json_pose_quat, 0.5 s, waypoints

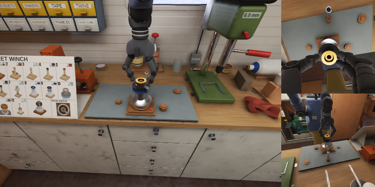R 619 82 190, 0 0 -100, -14 -99 0, 51, tips 0 -37 177, 15 36 178, -15 36 178. Camera 139 11 499, 77 11 -63, 14 -99 0
{"arm": {"position": [0.619, 0.082, 0.190], "rotation": [0.000, -0.998, 0.068, -0.002], "gripper": 0.051, "thumb": [0.000, -0.037, 0.177], "index": [0.015, 0.036, 0.178], "middle": [-0.015, 0.036, 0.178]}}

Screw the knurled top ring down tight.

{"arm": {"position": [0.616, 0.081, 0.190], "rotation": [0.001, -0.908, -0.418, -0.002], "thumb": [0.000, -0.038, 0.176]}}
